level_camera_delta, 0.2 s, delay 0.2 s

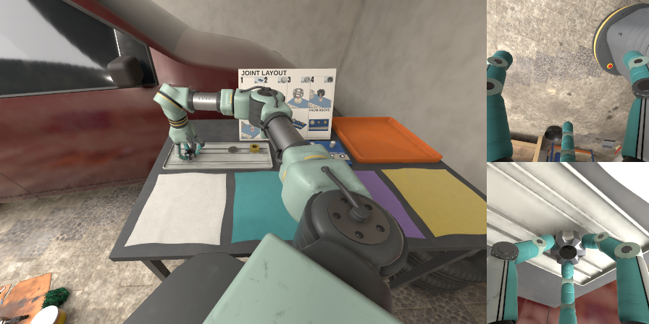R -212 453 560, 0 98 19, -100 1 -8, 40, tips 0 -28 146, 25 14 146, -24 13 146. L -487 313 -200, 0 100 0, 62 0 79, 142, tips 0 82 147, 71 -41 147, -71 -41 147. Base. Head -52 42. Camera 483, 0 67 74, 100 0 0

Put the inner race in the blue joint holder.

R504460498500500500485t500511496i483491493m516491493 L500500500500500500500 B500500500
